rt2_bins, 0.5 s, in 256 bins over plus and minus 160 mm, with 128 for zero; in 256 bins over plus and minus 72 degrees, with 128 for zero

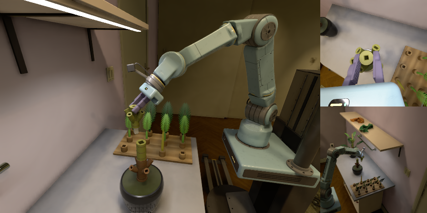R 621 315 1120, 63 40 -67, 53 -85 -1, 27. Base. Camera 470 763 1313, 13 -91 -38, -99 -15 3

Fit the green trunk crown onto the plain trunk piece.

0 77 179 155 129 125 138 254 128 128 128
